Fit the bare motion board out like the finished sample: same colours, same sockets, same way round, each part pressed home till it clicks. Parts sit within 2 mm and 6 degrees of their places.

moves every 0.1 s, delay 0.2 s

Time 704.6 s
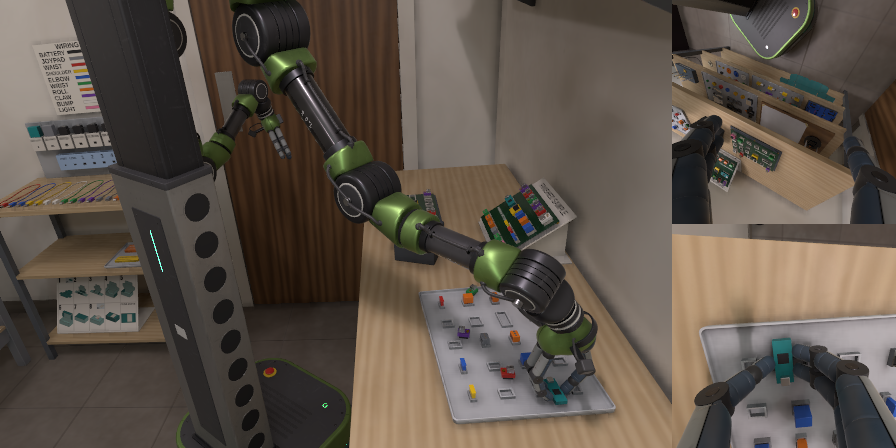C526 R580661401495600500400495495017t500482646i512517647m488517647e506587462 L444620640537588469494535593126t500575645i512426647m488426647e383608579

Rt500512496
hold
hold
R498496500
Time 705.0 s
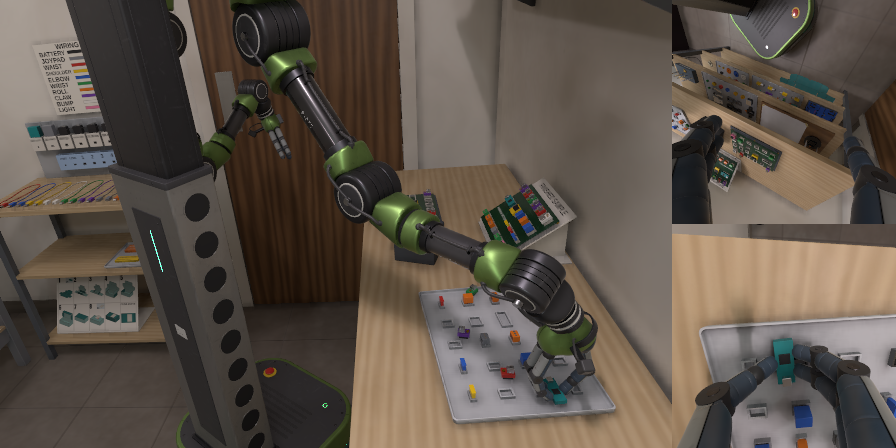C526 R580661401495600500400495495015t500485645i512517646m488517646e506587462 L444620640537588469494535593126t500575645i512426647m488426647e383608579

R498483500
R498469501500499500500
R499466506500495500500
R499475514500489500500
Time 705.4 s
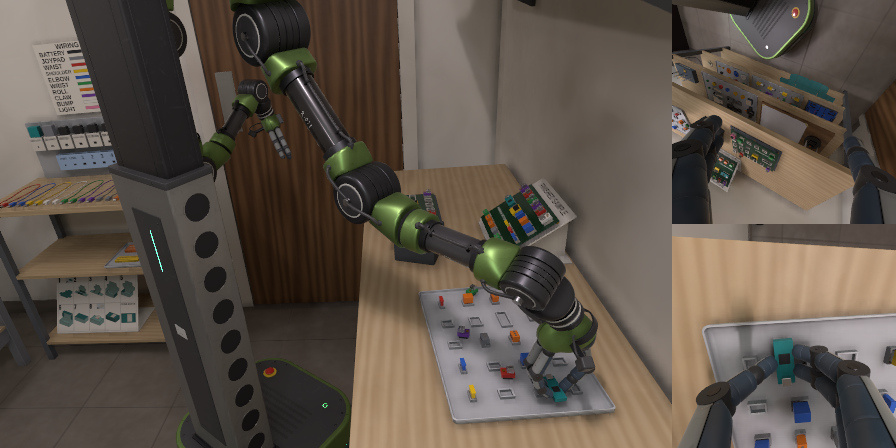C526 R580658401495600500400495495015t500485645i512517646m488517646e506587462 L444620640537588469494535593126t500575645i512426647m488426647e383608579

R499487528500477500500
R500494542500466500500
R500498557500454501500
R499499567500446500500
